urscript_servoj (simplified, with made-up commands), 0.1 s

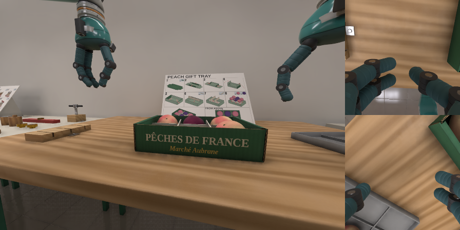R joints 151 83 -104 120 115 -81 10, 438 -200 130, 2 3 -100, 60 80 3, 79, tips 0 -49 145, 12 48 147, -12 47 147. L joints 123 92 -66 112 -68 103 -38, 453 293 171, 1 0 -100, 1 -100 0, 15, tips 0 17 146, 12 -16 147, -12 -15 147. Torso joints 333. Base. Camera 179 20 116, 97 21 -12, 21 -98 0
right: servoj([2.6405, 1.4420, -1.8122, 2.0985, 2.0150, -1.4195, 0.1763])
right: rq_move(95)
right: set_thumb([0.000, -0.049, 0.145])
right: set_index([0.012, 0.048, 0.147])
right: set_middle([-0.012, 0.047, 0.147])
left: servoj([2.1442, 1.6027, -1.1492, 1.9511, -1.1934, 1.7977, -0.6583])
left: rq_move(224)
left: set_thumb([0.000, 0.017, 0.146])
left: set_index([0.012, -0.016, 0.147])
left: set_middle([-0.012, -0.015, 0.147])
set_torso([0.333])
set_base([0.000, 0.000, 0.0000])

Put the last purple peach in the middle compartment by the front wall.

right: servoj([2.6153, 1.6241, -1.7898, 2.1090, 1.9866, -1.5225, -0.0079])
right: rq_move(94)
right: set_middle([-0.012, 0.048, 0.147])
left: servoj([2.1456, 1.6018, -1.1487, 1.9499, -1.1936, 1.7995, -0.6579])
left: set_middle([-0.012, -0.016, 0.147])
